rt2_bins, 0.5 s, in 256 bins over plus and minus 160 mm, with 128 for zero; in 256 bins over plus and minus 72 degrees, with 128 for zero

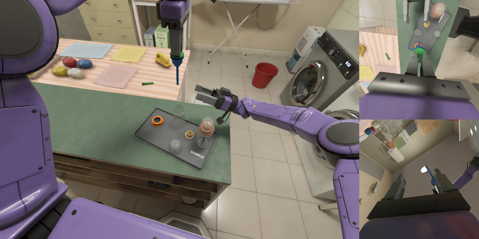R 578 60 217, -10 95 29, -92 -20 34, 75. L 549 140 394, 0 0 -100, -100 0 0, 13. Base. Camera 123 19 619, 59 16 -79, 25 -97 0

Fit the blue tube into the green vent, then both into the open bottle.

0 133 112 95 107 219 137 51 129 128 123 128 128 128 227 128 128 128
